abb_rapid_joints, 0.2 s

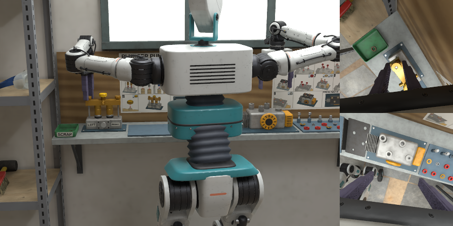R joints 13 100 7 122 -70 102 -147, 311 -402 221, 0 0 -100, 0 -100 0, 128. L joints 95 53 -85 65 -91 99 -111, 545 433 158, 0 0 -100, 84 -55 -1, 34. Torso joints 327. Base. Camera -1679 457 631, 95 -18 -25, -19 -98 -1
T_ROB_R: MoveAbsJ [13.0,100.1,7.4,121.7,-70.5,101.9,-146.8], vmax, fine, tool0;
T_ROB_R: g_MoveTo 128.0;
T_ROB_L: MoveAbsJ [94.9,52.9,-85.5,65.3,-91.0,99.1,-110.9], vmax, fine, tool0;
T_ROB_L: g_MoveTo 34.1;
Set_torso [327.4];
Set_base [0.0,0.0,0.0];

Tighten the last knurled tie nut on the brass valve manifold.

T_ROB_R: MoveAbsJ [13.0,100.0,7.3,121.7,-70.6,101.8,-146.7], vmax, fine, tool0;
T_ROB_L: MoveAbsJ [94.8,53.2,-85.4,65.4,-90.6,98.7,-84.1], vmax, fine, tool0;
Set_base [-0.1,0.0,0.0];
